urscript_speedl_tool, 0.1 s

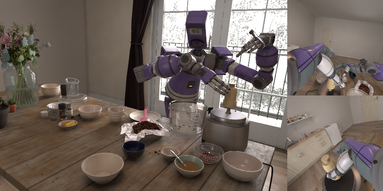R 384 239 1027, 81 58 -8, -10 -1 -100, 78, tips 15 2 124, 21 92 125, 4 97 125, -12 98 122. L 492 85 1146, -79 59 -16, 13 41 90, 96, tips 15 12 123, 21 -106 124, 4 -106 125, -13 -107 122. Camera 539, 1 28 96, 100 -3 0

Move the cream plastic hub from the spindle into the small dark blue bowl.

speedl(in_tool([0.006, -0.002, 0.056, 0.00, 0.00, 0.00]), a=5) # right
rq_move(75) # right
set_thumb([0.000, 0.022, 0.000]) # right
set_index([0.000, 0.000, 0.000]) # right
set_middle([0.000, -0.014, 0.000]) # right
set_ring([0.000, -0.012, 0.000]) # right
speedl(in_tool([0.000, 0.000, 0.000, 0.00, 0.00, 0.00]), a=5) # left
rq_move(0) # left
set_thumb([0.000, 0.000, 0.000]) # left
set_index([0.000, 0.000, 0.000]) # left
set_middle([0.000, 0.000, 0.000]) # left
set_ring([0.000, 0.000, 0.000]) # left
